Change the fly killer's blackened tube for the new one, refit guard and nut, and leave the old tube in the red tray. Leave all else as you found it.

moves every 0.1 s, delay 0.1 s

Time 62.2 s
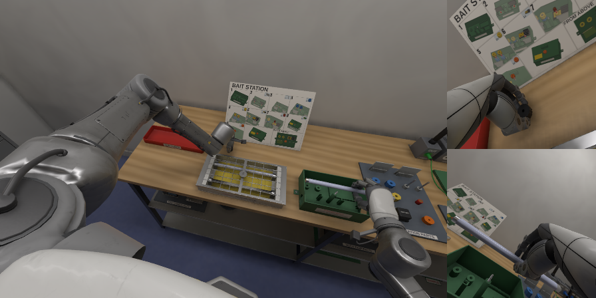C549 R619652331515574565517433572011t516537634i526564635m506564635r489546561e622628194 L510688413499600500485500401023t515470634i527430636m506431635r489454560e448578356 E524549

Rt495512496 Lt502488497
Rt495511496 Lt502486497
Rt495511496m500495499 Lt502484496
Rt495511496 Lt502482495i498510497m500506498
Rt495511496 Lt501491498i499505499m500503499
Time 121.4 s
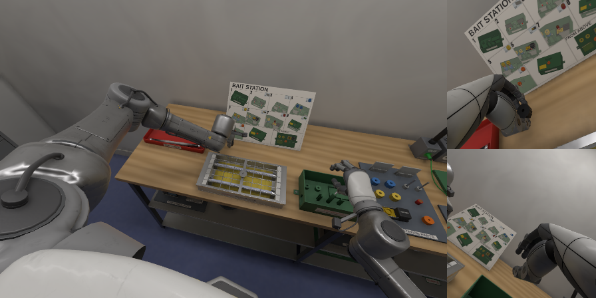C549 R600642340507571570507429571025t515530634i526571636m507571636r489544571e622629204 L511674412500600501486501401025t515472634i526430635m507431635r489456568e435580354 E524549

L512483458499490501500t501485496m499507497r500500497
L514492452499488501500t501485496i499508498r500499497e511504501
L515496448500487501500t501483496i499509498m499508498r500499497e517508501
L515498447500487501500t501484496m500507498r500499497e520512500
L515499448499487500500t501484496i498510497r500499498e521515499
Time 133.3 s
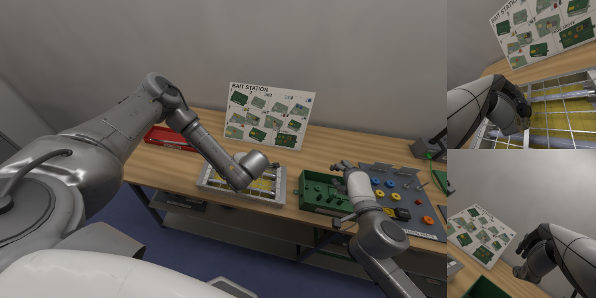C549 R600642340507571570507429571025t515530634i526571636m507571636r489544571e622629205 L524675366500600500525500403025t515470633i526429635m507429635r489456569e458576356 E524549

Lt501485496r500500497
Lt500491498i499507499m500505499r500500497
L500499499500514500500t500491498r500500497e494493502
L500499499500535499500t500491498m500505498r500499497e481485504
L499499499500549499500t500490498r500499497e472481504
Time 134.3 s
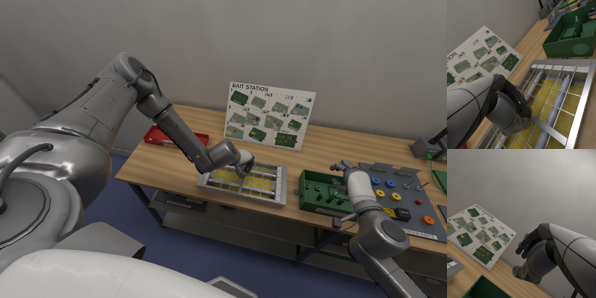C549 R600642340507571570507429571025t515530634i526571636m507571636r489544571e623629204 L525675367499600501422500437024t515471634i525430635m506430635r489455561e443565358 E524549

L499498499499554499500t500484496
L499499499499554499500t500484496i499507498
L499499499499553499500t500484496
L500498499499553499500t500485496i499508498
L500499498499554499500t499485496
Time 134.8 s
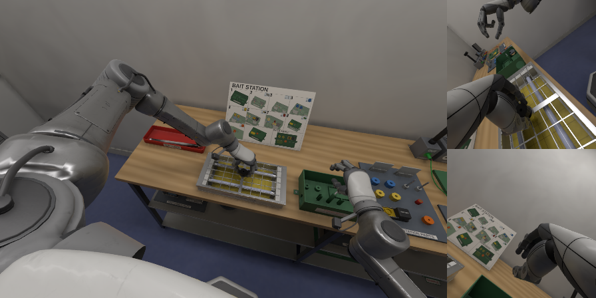C549 R600642340507571570507429571025t515530634i526571636m507571636r489544571e623629204 L524675367500600501405499532024t515469634i526429635m506429635r489453560e438568357 E524549

L500499498499553500500t499485496
L500499498499553500500t499485496
L500499498499553501500t499485496
L499499498500554501500t499485496
L499499497500554501500t499485496
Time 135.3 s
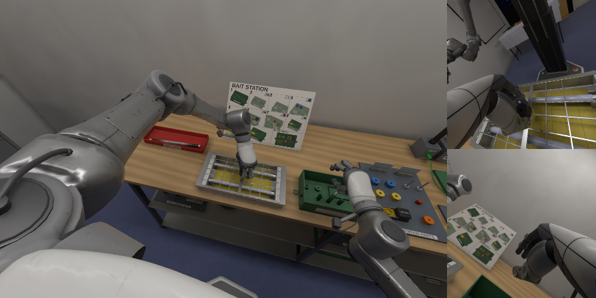C549 R599642340507571570507429571025t515530634i526571636m507571636r489544571e622629204 L524675367501600500476500597024t515470634i526430635m506430635r489453560e460575356 E524549

L499499497500554501500t499485496
L499499498500553501500t499485495
L499499498500554501500t499484495
L498499497500554500500t499484495
L498499498500554500500t499484495e526486493
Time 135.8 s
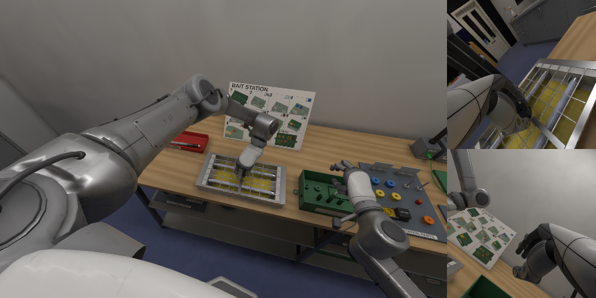C549 R599642340507571570507429571025t515530634i526571636m507571636r489544571e622629204 L524675367501600500570500572024t515471634i526430635m506430635r489453560e484574351 E524549

L498499498501554500500t499484495
L498499498501554500500t499483495
L498499498500554500500t499483495e509483499
L498499498500540500500t499483496m501505498
L498499498500518500500t498483496
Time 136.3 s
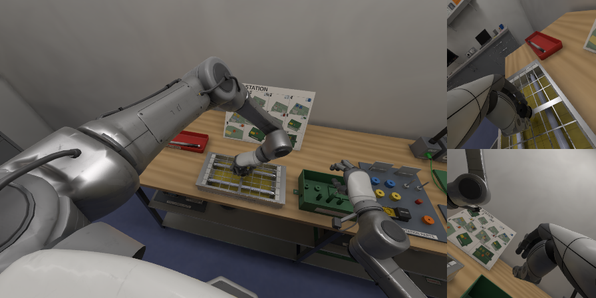C549 R599642340507571570507429570025t515530634i526571636m507571636r489544571e622629205 L524675367500600500598500482024t515471634i526431635m506431635r489453560e492563350 E524549

Lt498483495
L499499498500500500500t498483495i498506498
Lt498484496
L498499498t499493498i499503499m500502499
Lt500501500i500501500m500501500
Li501500500m500499500
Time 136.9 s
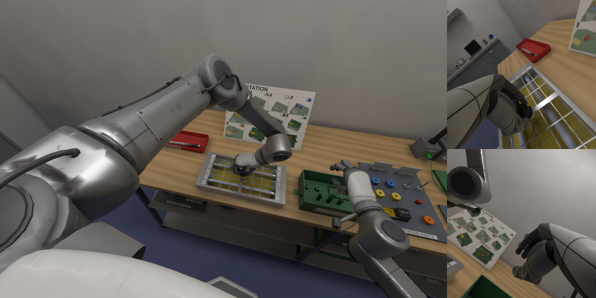C549 R599642340507571570507429571025t515530634i526571636m507571636r489544571e622629205 L524675367499600500596501473025t515471634i526430635m507430635r489453560e493562350 E524549

Lt500501500i500499500
Li500499500m500499500
Lt500501500i500498500m500498500
Lt499504500i500496500m500496500
Li500497500
Lt500502500i500497500m500496500r500501503
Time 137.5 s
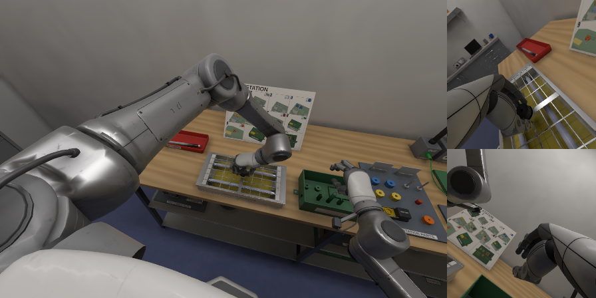C549 R599642340507571570507429571025t515530634i526571636m507571636r489544571e622629205 L524675366500600500596500474032t514475634i526427635m507427635r489453560e493562350 E524549

Lt500499500i500498500r500501505
L499499499500486500500r500501506
L499499499501464500500r500501506
L499500500501451500500r500501505
L498500500500447500500r500502504
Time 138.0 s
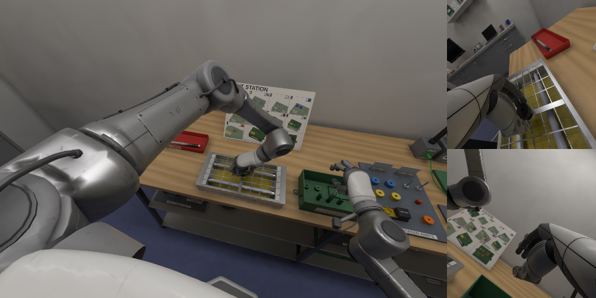C549 R599642340507571570507429571025t515530634i526571636m507571636r489544571e622629205 L524674367499600501600501508035t514475634i526424635m507424635r489455567e492565350 E524549

L498500499500446500500r500502503
L498499499500446499500
L498499500500446499500
L498499500500447500500
L499500499500446500500
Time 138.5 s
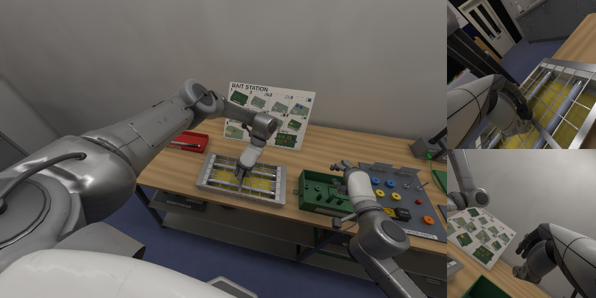C549 R599642340507571570507429571025t515530634i526571636m507571636r489544571e622629205 L524675366499600500547500588035t514475634i526424635m507424635r489457571e481578352 E524549

L499499499500446499500
L498499500500446499500e448500508
L498499499500446499500
L498499499500446499500
L499498499501446499500
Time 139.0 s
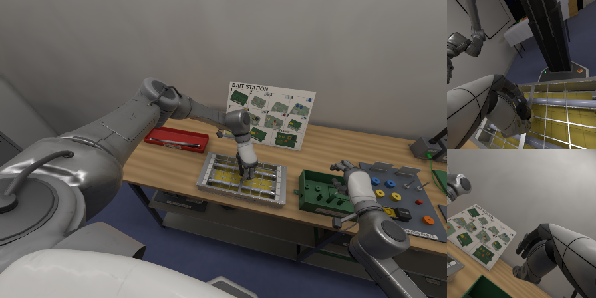C549 R600642340507571570507429571025t515530634i526571636m507571636r489544571e622629204 L524675366499600500451500587035t514475634i526424635m507424635r489457571e456579356 E524549

L499498498501446499500
L500498498501446499500
L500499498500446499500
L501499498500446499500
L502498497501446499500e526457510
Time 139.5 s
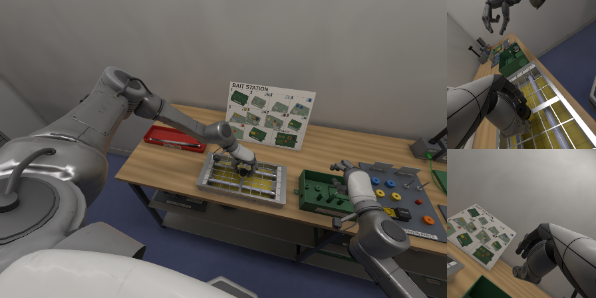C549 R600642340507571570507429571025t515530634i526571636m507571636r489544571e623629205 L524675367499600499400499505035t514475634i526424635m507424635r489457571e435572356 E524549

L502497498501446499500
L499498500501446500500e528487504
L498499500501446501500e510517499
L495501498501446503500e511528498
L495501497501446503500
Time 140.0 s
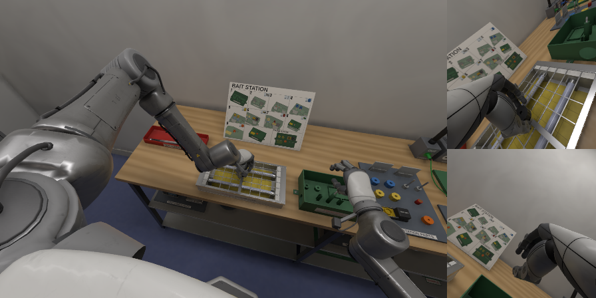C549 R599642341507571570507429570025t515530634i526571636m507571636r489544571e622630205 L525675367502600498443500418036t514476634i526424635m507424635r489457571e445563359 E524549

L499500497501446502500
L501499497501446502500e536524495
L500499496501461502500
L499498497501482502500
hold
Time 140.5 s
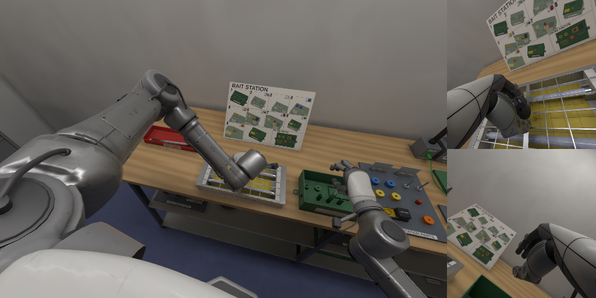C549 R599642340507571570507429571025t515530634i526571636m507571636r489544571e622629205 L524675366501600499524499403036t514475634i526424635m507424635r489457571e457575357 E524549

hold
hold
L500499499t501497500i499504500m500504500
Lt501496500i499505500m500505500
Lt501496500i500505500m500505500
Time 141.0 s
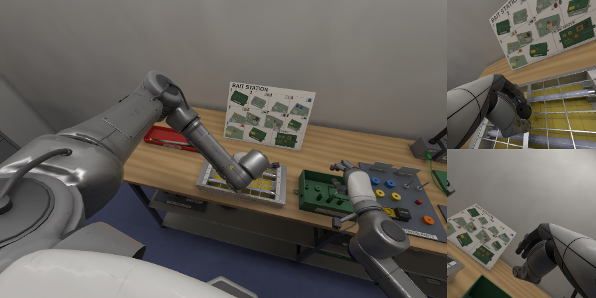C549 R600642340507571570507429571025t515530634i526571636m507571636r489544571e622629205 L524675366500600500525500403032t515474634i526426635m507425635r489457571e458575357 E524549

Lt501496500i500502500m500505500
Li500500499m499500500
Lt499500500i500502500m500501500
Lt500494498i499505499m500504498r500500499
Lt501488497i499509498m500508497r500500497
Lt501484495i499510497m499509496
Lt501485496r500500497
Lt501485496r500500497
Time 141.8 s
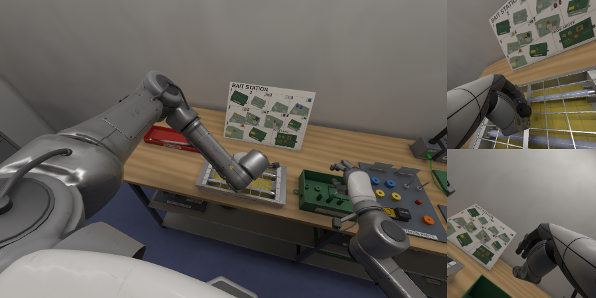C549 R600642340507571570507429571025t515530634i526571636m507571636r489544571e622629205 L524675366500600500525500403024t515470633i526429635m507429635r489457568e458575357 E524549

Lt501485496r500500497
L499499499500514500500t501485496r500500497
L500499499500535500500t501485496r500499497e482485504
L499499500500549499500t500485496r500499497e473477505
L499499499500554498500t500485496r500499497
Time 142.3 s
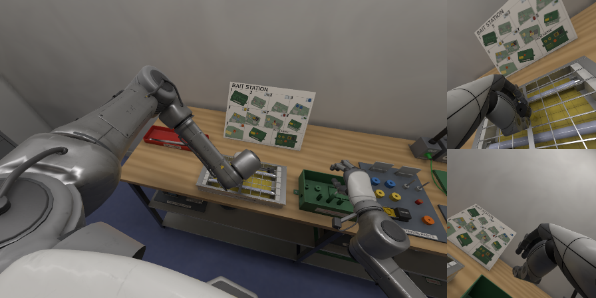C549 R600642340507571570507429571025t515530634i526571636m507571636r489544571e622629205 L524675367499600500492500400024t515469633i526430635m506430635r489456564e455572357 E524549

L499498499500555499500t500485496r500499498e469483501
L500498499500554499500t500485496m501508498
L500498499499554498500t500485496i498508498r500499499e475492498
L500498499499555498500t500484496r499499499
L499499498499555499500t500484495m500507497r499498499
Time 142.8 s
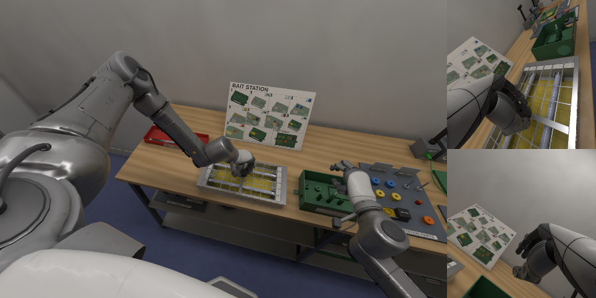C549 R600642340507571570507429571025t515530634i526571636m507571636r489544571e623629204 L525675367500600500411500453024t515470634i526430635m507430635r489455561e440564358 E524549

L499498498499554499500t500484495
L499499499499554499500t500484495i499507498
L499499499499554499500t500484496
L500498498499554500500t500485496
L500499498499554500500t500485496
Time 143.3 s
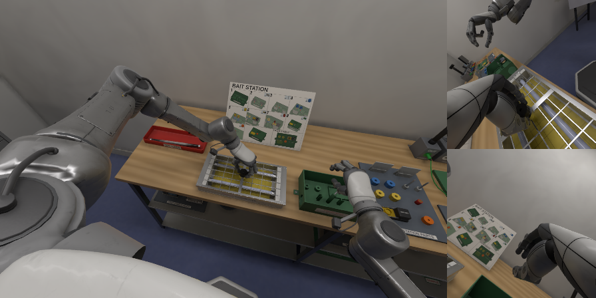C549 R600642340507571570507429571025t515530634i526571636m507571636r489544571e622629204 L524675367500600501414500551024t515469633i526430635m507429635r488453560e440572356 E524549

L500499498499553500500t500485496
L499498498500553500500t499485496
L499499498500554500500t499485496
L499499497500554501500t499485496
L499498497500554501500t499485496
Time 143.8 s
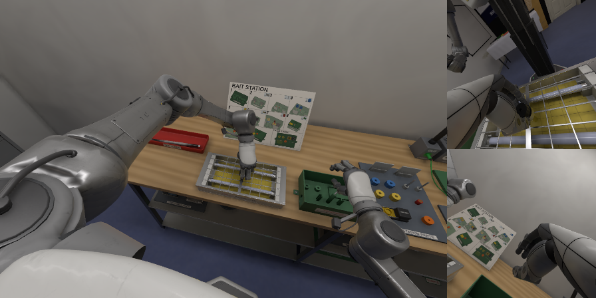C549 R599642340507571570507429571025t515530634i526571636m507571636r489544571e622629204 L524675367501600500497500600024t515470634i526430635m507430635r488453560e465577355 E524549

L499499498500554501500t499484496
L499499498501554501500t499484496e543490488
L499499498501554501500t499484496
L498499498500554501500t499484496e527486492
L498499498500554500500t499484496
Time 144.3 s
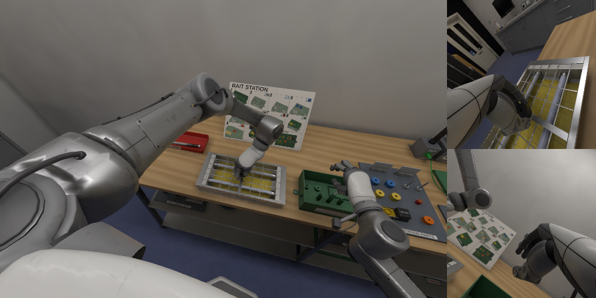C549 R599642340507571570507429571025t515530634i526571636m507571636r489544571e622629204 L524675367500600500582500557024t515470634i526430635m507430635r488453560e487573351 E524549

L498499498500554500500t499483495m500506498
L498499498500554500500t499483495e509481499
L498499498500540500500t499483495
L498499498501518500500t499484496
Lt499484496
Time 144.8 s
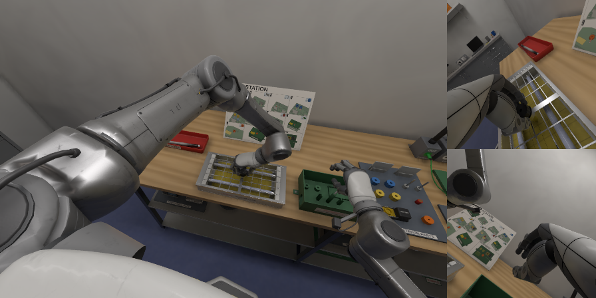C549 R599642340507571570507429570025t515530634i526571636m507571636r489544571e622629205 L524675367500600499597500475024t515470634i526430635m507430635r488453560e493563350 E524549

Lt499484495
L498499498500500500500t499484496
Lt499492498i499503499m500503499
Lt500501500i499500500m500501500
Li500499500m500499500
Lt500501500
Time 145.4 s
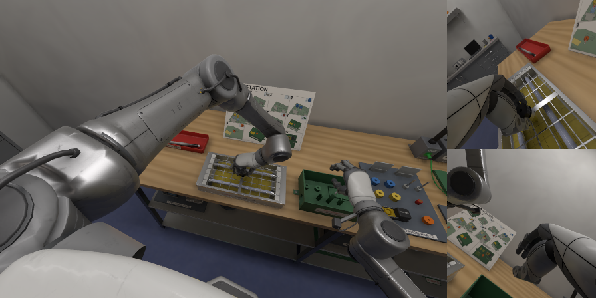C549 R599642340507571570507429571025t515530634i526571636m507571636r489544571e622629204 L524675367499600500596501473027t515472634i525429635m507430635r488453560e494562350 E524549

Li500499500m500498500
Lt500501500i500498500m500498500
Lt500503500i500496500m500496500
hold
Lm500497500r500501502
Li500499500m500498500r500502505
L499499500500486500500i500499500r500501506
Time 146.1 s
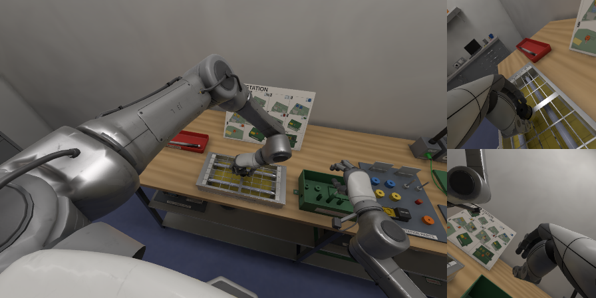C549 R599642340507571570507429571025t515530634i526571636m507571636r489544571e622629205 L524675366500600500596500474034t514475634i526425635m507425635r488454561e494562350 E524549

L499499499500464500500r501501506
L498500499500450500500r501501505
L498500500500447500500r501502504
L498500500500446500500t500499500r500501503
L499499499500446500500r500501502
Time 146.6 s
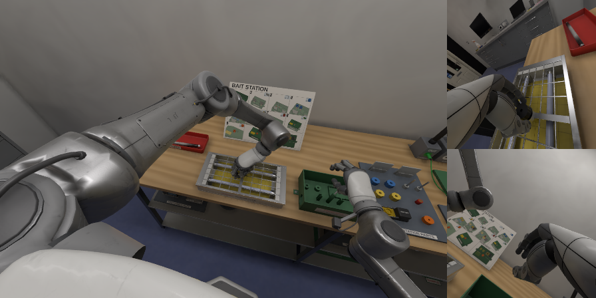C549 R599642340507571570507429571025t515530634i526571636m507571636r489544571e622629205 L524675366499600500589501546036t514476634i526424635m507424635r490456570e489572350 E524549

L499499499500446499500
L498500499500446499500
L497500499500446500500
L498499499500446500500
L499499500500446499500
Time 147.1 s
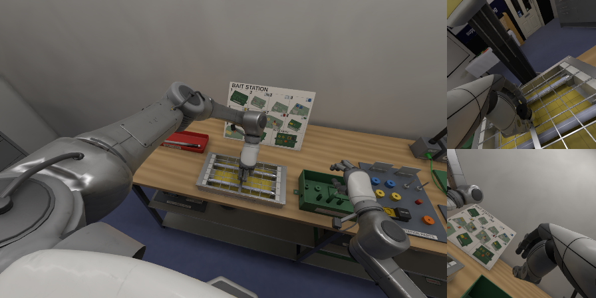C549 R599642340507571570507429571025t515530634i526571636m507571636r489544571e622629204 L524675366499600500509500600035t514475634i526424635m507424635r489457571e473581353 E524549

L499499499500446499500
L498498499500446499500
L499498499501445499500e446493500
L499498499501445499500
L499499498500446499500
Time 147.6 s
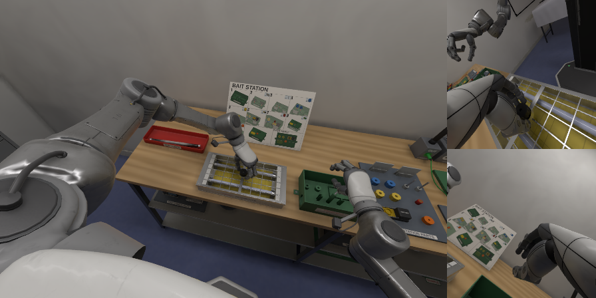C549 R600642340507571570507429571025t515530634i526571636m507571636r489544571e623629204 L524675367499600500421499561035t514475634i526424635m507424635r489457571e444579355 E524549

L500499498500446499500
L502499498500446500500
L502498496500446499500e531454512
L502497497501446499500e543460510
Re499500502 L500497500502445500500e531485504
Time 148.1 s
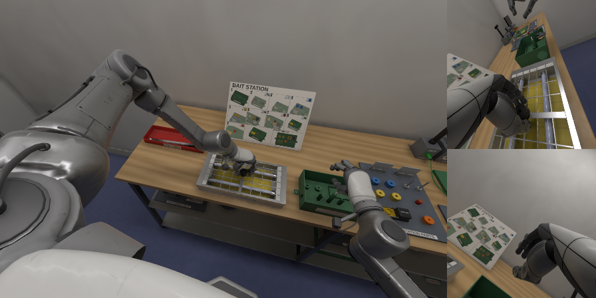C549 R600641340507571570507430571025t515530634i526571636m507571636r489544571e623629205 L525674366501600498406500466035t514475634i526424635m507424635r489457571e440563358 E524549

L497499501502445502500e511515499
L495501498501446502500
L495502497500446502500
L498500498501446502500
L500500497501447503500e534522496
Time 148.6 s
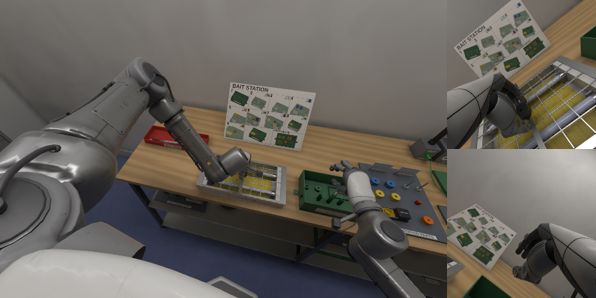C549 R600642341507571570507429571025t515530634i526571636m507571636r489544571e622630205 L524676367502600499480499402035t514475634i526424635m507424635r489457571e451568358 E524549

L501499496501460502500
L500498497501482502500
hold
hold
L499499499501500500500
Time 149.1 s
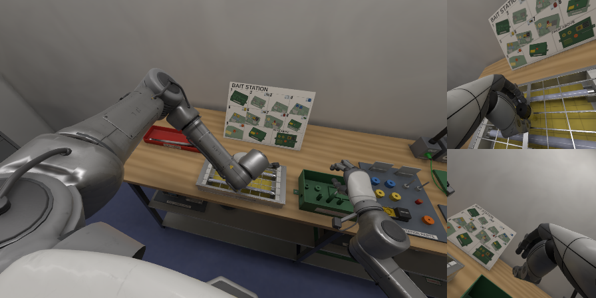C549 R599642340507571570507429571025t515530634i526571636m507571636r489544571e622629205 L524675367500600499525499403035t514475634i526424635m507424635r489457571e459574357 E524549

Lt500497500i500503500m500504500
Lt501496500i500504500m500505500
Li500504500m500505500
Lt501496500i500504500m500505500
Li500505500m500500499
Lt499500500i499500500m500501499
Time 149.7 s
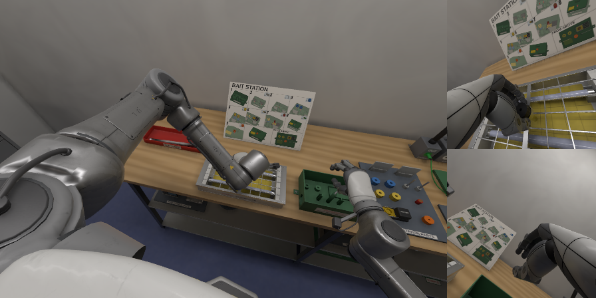C549 R600642340507571570507429571025t515530634i526571636m507571636r489544571e622629205 L524675367500600500525500403027t515471634i526428635m507428636r489457571e460574357 E524549

Lt500494498i499503499m500504498r500500499
Lt501488497i499505498m500507498r500500497
Lt501489497
Lt500490498i499506499r500500497
L499499499500514500500t500489498r500500497
L499499500500537500500t500489498r500500497e481484504
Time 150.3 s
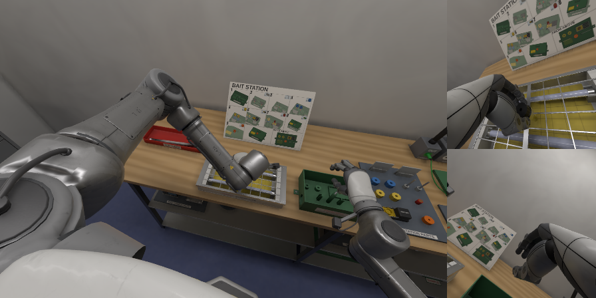C549 R600642340507571570507429571025t515530634i526571636m507571636r489544571e622629205 L524675366500600500523500403025t515470634i526429635m507429635r490457568e460574357 E524549

L499499500500552499500t500489497i499506498r500500497
L499499499499556499500t501486496i499506498m500507498r500499497e468480503
L500499499499557499500t501485496i499507498r500499497e469483501
L500499499499557498500t501484496r500499497e470488499
L500498499500557498500t501484495
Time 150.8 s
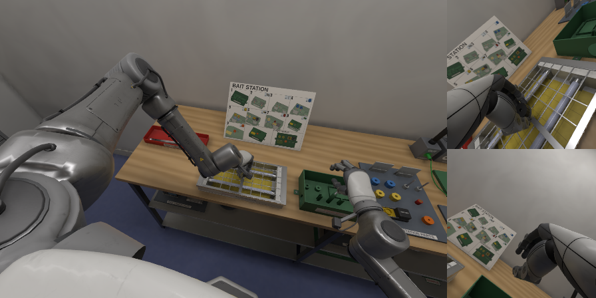C549 R600642340507571570507429571025t515530634i526571636m507571636r489544571e622630205 L525675367499600500434500425024t515470634i525430635m507430635r489456563e447565358 E524549

L500498498500557499500t501484495r500499498
L500499498499557499500t501484495
L499499499499556499500t501484495r499498499
L499499499499556499500t501483496
L499499499499556499500t500484496
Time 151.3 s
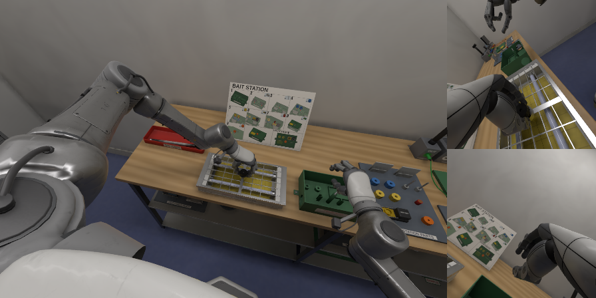C549 R600643340507571570507429571025t515530634i526571636m507571636r489544571e622630204 L524676366500600501402499520024t515470634i525429635m507430635r489454560e437569356 E524549

L500499498499556500500t500484496
L500499498499556500500t500485496m499508497
L500499498499556500500t500485495
L499499498500556501500t500485495
L499499498500556501500t500485496
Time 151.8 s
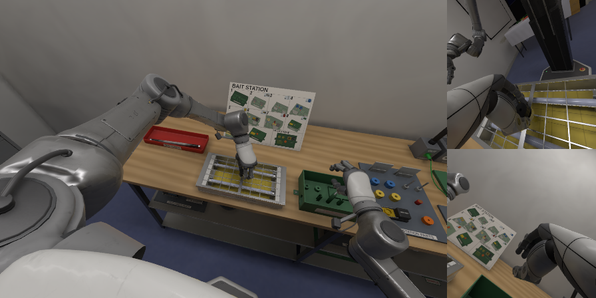C549 R599643340507571570507430571025t515530634i526571636m507571636r489544571e622630204 L524676367501600500469500595024t515470634i525429635m506430635r489453560e457577356 E524549

L499499497500556501500t500485496m500507498
L499499497501556501500t500484496
L499499498501556501500t500483496m501506498
L499499498501556501500t500484496
L499499498501557501500t500484496i500505499
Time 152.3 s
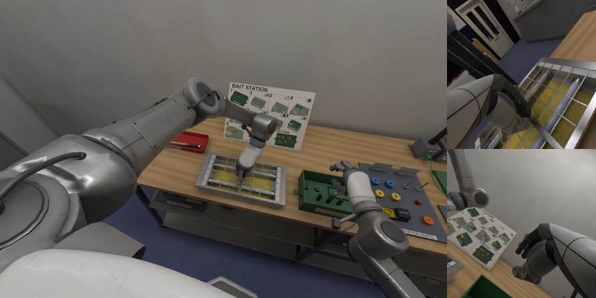C549 R599643340507571570507429571025t515530634i526571636m507571636r489544571e621630204 L524676367501600500566500576024t515470634i525430635m506430635r489453560e482577351 E524549

L499500497500557500500t500483496
L499500497500557500500t500483495i500504499
L499500497501543500500t499483496e512484498
L498500497501520500500t499483495
Lt499484495i499507498
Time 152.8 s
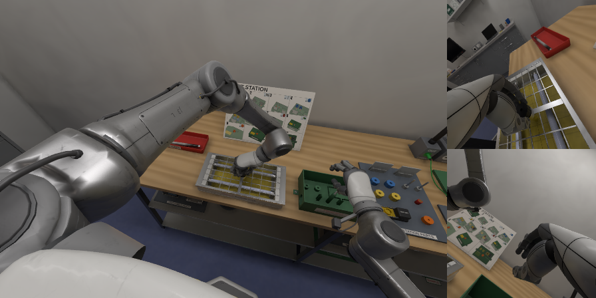C549 R599642340506571570507429570025t515530634i526571636m507571636r489544571e621629205 L524675367500600500600500496024t515470634i526429635m507430635r489453560e493565350 E524549

L498500500500501500500t499484496
Lt499484495
Lt499485496
Lt499493498i499503499m500503499
L498499499t500501500i500499500m500499500
L498498499
L498497499i500499500
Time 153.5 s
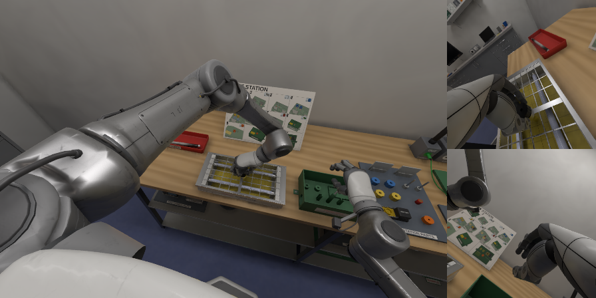C549 R599642340507571570507429571025t515530634i526571636m507571636r489544571e622629205 L524675366500600500600500495027t515472634i526428635m506430635r489453560e493565349 E524549

L498497499500487500500t500500499i500499500m500498500
L499498499501465500500t500501500i500498500m500498500
L499500500501451500500t500502500i500497500m500496500
L498500500500447500500t500503500
L498500500500447500500
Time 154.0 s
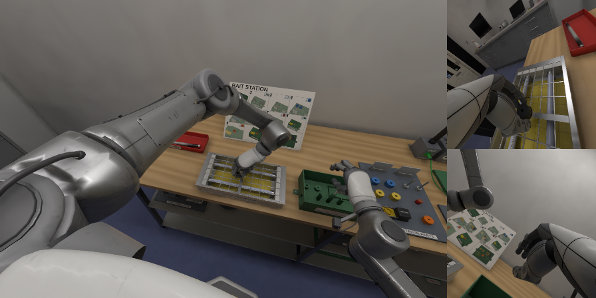C549 R599642340507571570507429571025t515530634i526571636m507571636r489544571e622629205 L524674367499600501589500546032t515474634i526426635m506426635r489453560e490570350 E524549

L499499499500447499500t500501500i500499500m500498500r500502503
L499499499500447499500t500499500i500499500r501503507
L498499500500446499500r501503507
L498499499500446500500r500501506e456505509
L499499499500446500500r500500504
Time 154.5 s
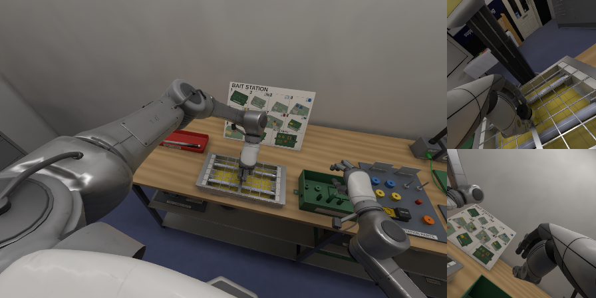C549 R599642340507571570507429571025t515530634i526571636m507571636r489544571e622629204 L524675366499600500511500599035t514475634i526424635m506423635r489457567e473579353 E524549

L499499500500447499500r500500503
L499499499500446499500r500500502
L499498499500446499500
L499498499501447499500r500500501
L500499499501447499500
